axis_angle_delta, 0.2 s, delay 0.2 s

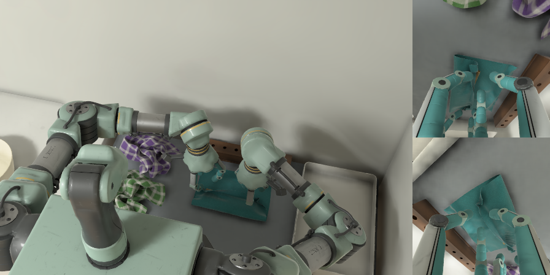R 495 -185 52, 14 0 -99, -49 87 -7, 36, tips 0 -26 146, 22 13 147, -23 13 147. L 500 -46 59, 8 -10 -99, 72 69 -1, 36, tips 0 26 147, 23 -13 147, -23 -13 147. Camera -302 -239 1205, 63 15 -76, 24 -97 0

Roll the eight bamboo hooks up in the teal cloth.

right position: 0.4 0.4 -1.2; thumb: 0.0 0.0 0.0; index: 0.0 0.0 0.0; middle: 0.0 0.0 0.0
left position: -0.5 -1.0 -0.3; rotation: -0.10 -0.10 0.99 12.6; gripper: 3.6; thumb: 0.0 -0.1 0.0; index: 0.0 0.0 0.0; middle: 0.0 0.0 0.0
